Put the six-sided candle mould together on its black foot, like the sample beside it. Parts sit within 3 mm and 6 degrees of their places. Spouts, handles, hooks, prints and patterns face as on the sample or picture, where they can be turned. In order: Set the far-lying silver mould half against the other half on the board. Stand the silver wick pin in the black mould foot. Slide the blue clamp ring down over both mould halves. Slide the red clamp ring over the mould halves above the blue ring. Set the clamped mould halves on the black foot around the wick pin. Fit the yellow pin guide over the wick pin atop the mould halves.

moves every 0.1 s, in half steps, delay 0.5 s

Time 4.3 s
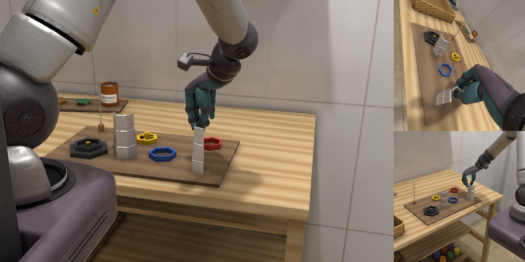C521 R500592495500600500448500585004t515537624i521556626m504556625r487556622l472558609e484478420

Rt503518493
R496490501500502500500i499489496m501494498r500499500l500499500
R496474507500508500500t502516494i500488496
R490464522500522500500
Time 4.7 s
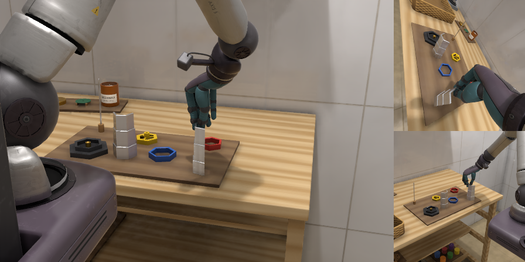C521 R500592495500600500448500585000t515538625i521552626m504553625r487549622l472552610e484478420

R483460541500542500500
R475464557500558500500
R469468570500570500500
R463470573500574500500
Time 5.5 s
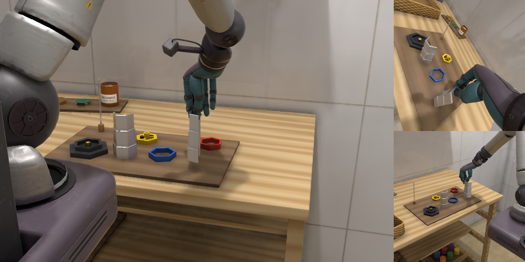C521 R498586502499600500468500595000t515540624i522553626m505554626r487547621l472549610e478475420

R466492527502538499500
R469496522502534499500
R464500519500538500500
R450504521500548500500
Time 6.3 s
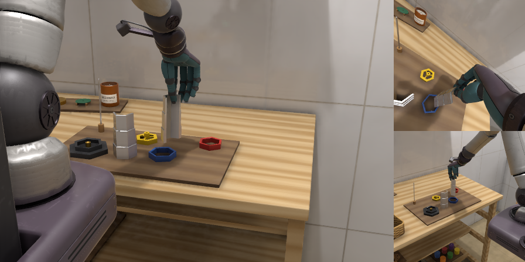C521 R486582517499600500531500595000t515540624i522553626m505554626r487547621l472549610e450472431

R417518502501576498500
R424518491501568498500
R445520477501548498500
R466518468502530499500
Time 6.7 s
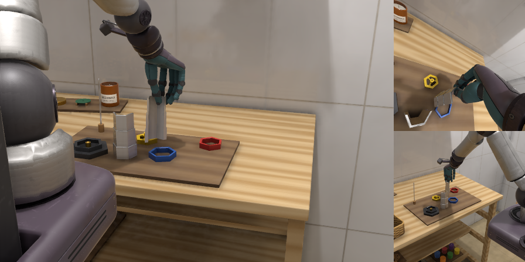C521 R476584521498600499558502581000t515540624i522553626m505554626r487547621l472549610e427478438

R486514473
hold
hold
hold
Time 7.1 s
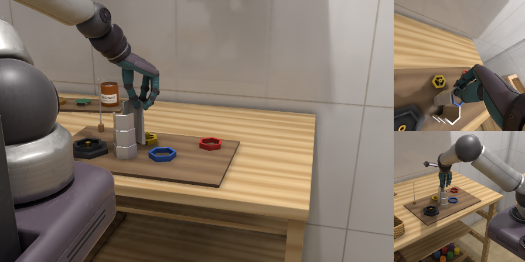C521 R463588521499600499585501553000t516540624i522553626m504554625r487547621l472549610e396496441

hold
hold
hold
hold
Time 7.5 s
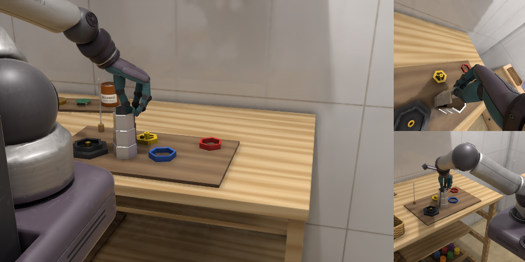C521 R460590517500600500589500545000t516540624i522553626m504554625r487547621l472549610e388501439

hold
hold
hold
R502498493500504500500
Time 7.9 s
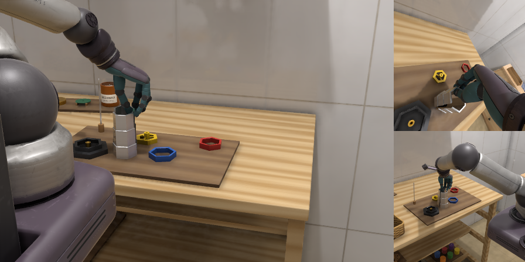C521 R460590517500600500589500545000t516540624i522553626m504554625r487547621l472549610e388502439

R501500489501508498500
R502502485501510498500
R499502484501512498500
R501502483501510498500
R502502485
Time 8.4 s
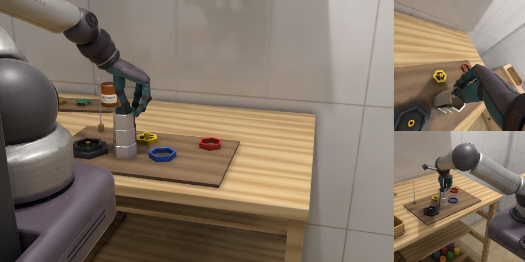C521 R460590517499600500589500545000t516540624i522553626m504554625r487547621l472549610e388501439

R500504487
R502506491
hold
hold
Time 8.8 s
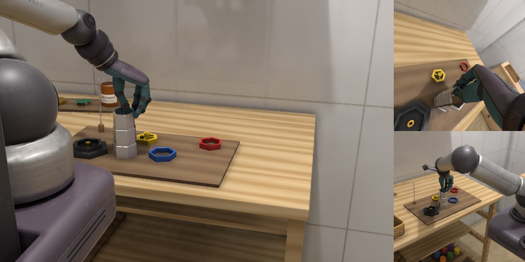C521 R460591516501600500591499541000t516540624i522553626m504554625r487547621l472549610e386503438

hold
hold
hold
hold
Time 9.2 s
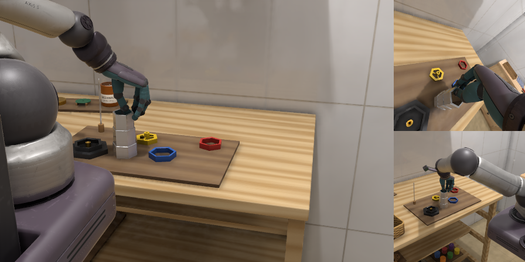C521 R460591514502600501592498539000t516540624i522553626m504554625r487547621l472549610e384505437

hold
Rt501509497i499494498m500497499
Rt499500500i500499500m500499500
Rt500498500i500502500m500502500r500502500l500502500
R501502498t500496500i500504500m500504500r500505500l500505500
Rt500494500i500510500m500507500r500513500l500511500
Rt500494500i500506498m500505500
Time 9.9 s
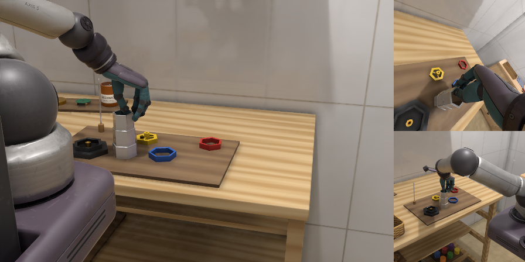C521 R460592514502600501592498539000t516540624i522553626m504554625r487547621l472549610e384505437

Rt500498500i499509499m500502500
Ri499502499l500504500
R501486498i499500500
R501466498
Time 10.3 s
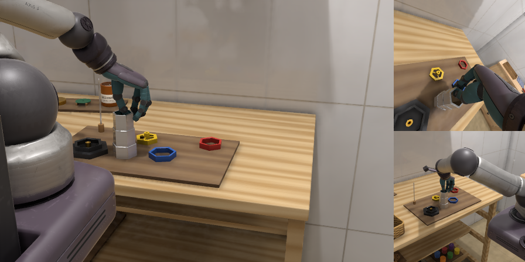C521 R460592514501600501592498539004t515536625i522554627m504557625r487550621l472553610e384505437

R501446498
R501434498499500502500
R501442498
R502460499
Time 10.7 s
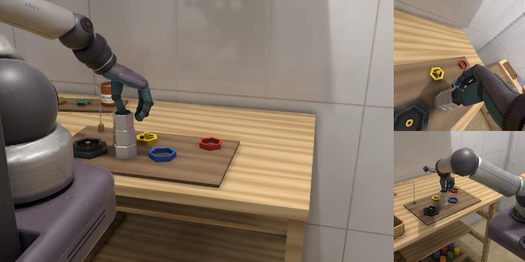C521 R460592514501600501592498539014t515533625i521562626m504560626r487560621l472562610e384505438

hold
R501492498
hold
hold
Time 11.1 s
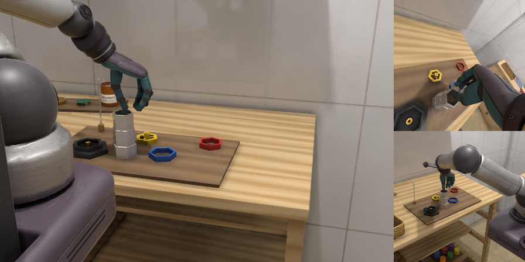C521 R460585514501600500592499539012t515533625i521560625m504560626r487560621l472563610e384502435

hold
Rt500499500i500502501m500500499
Rt499490502i499513503m500493494r501496498l501499499
Rt499474502i497529502m501482476r502483484l504489493
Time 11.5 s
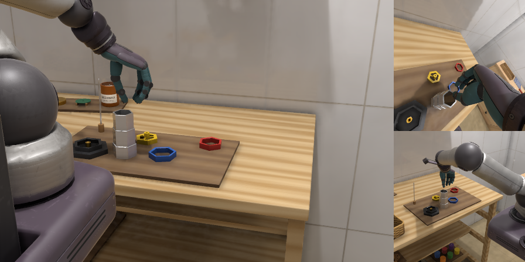C521 R460581514500600500592500539012t515533625i521560625m504560626r487560621l472563610e385499434

Rt500462499i496538498m501485461r502479465l508477477
Rt500466496i495531495m501494461r501486455l506479463
Rm501500477r501496467l503489463
Rt500491498m501499491r500501485
Ri500502499m500500496r500500495l499502491
Rl500501496
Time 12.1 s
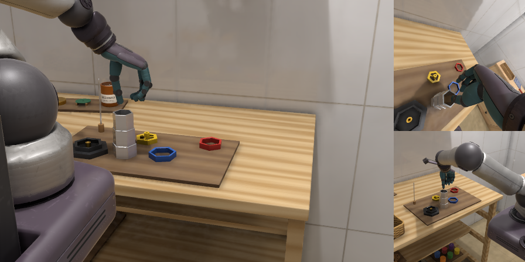C521 R460581514500600500592500539033t515516627i519582629m505546608r489548611l475555605e385499434

Rm500501498r500500498l500501497
hold
R495502506505500503500t500511501i499489500r500502498l500500498
R485506519510500505500
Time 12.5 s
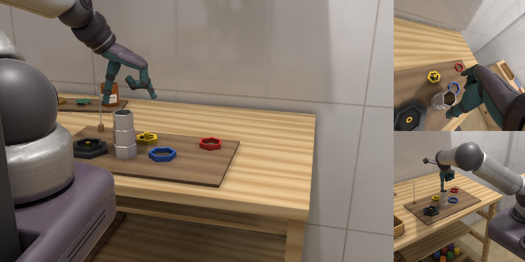C521 R460581514500600500592500539070t515488623i515604624m506543577r490539570l479538564e385499434

R466514539519500509500t500514501i500490500
R447522560529500512500t500512500i500490500
R429530577538500516500t500512500i500488500e485528506
R418536591545500518500t500512500i500489500
R418540595543500519500t500511500i500489500
